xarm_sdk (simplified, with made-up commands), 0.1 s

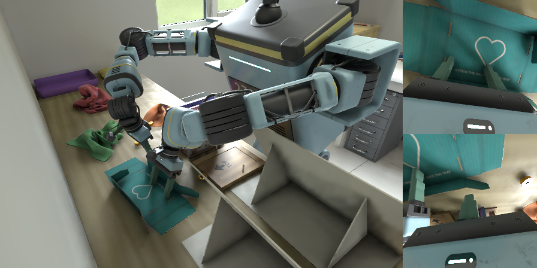R 408 -225 870, -30 -3 -95, 13 -99 -1, 0. L 444 -76 816, 41 5 -91, 13 -99 0, 70. Base. Camera 671 549 1434, -46 -71 -54, -83 56 -4
right.set_servo_cartesian([408.0, -225.2, 870.1, -179.3, 17.7, 7.7])
right.set_gripper_position(0)
left.set_servo_cartesian([444.1, -75.8, 816.5, 180.0, -24.2, 7.7])
left.set_gripper_position(543)
base.move(0.0, 0.0, 0.0)

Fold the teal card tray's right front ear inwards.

right.set_servo_cartesian([393.0, -239.8, 855.7, -180.7, 22.9, 7.7])
left.set_servo_cartesian([445.2, -74.7, 802.7, 179.9, -23.7, 7.8])
base.move(-0.1, 0.0, 0.0)
